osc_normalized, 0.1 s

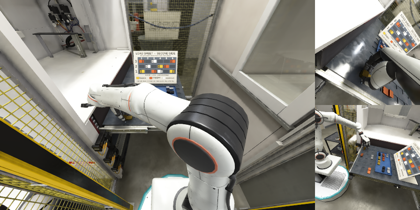R 495 380 42, -3 -13 -99, 100 1 -3, 24, tips 22 43 176, 33 88 178, 9 89 178, -14 61 79, -31 60 72. Base. Head 0 42. Camera 25 158 562, 74 0 -67, 0 -100 0

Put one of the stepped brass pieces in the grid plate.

[0.003, 0.011, -0.002, -0.001, -0.012, 0.000, 0.88, 0.000, 0.000, 0.000, 0.000, 0.000, 0.000, 0.000, 0.000, 0.000, 0.000, 0.000, 0.000, 0.000, 0.000, 0.000, 0.000, 0.000, 0.000, 0.000, 0.000]
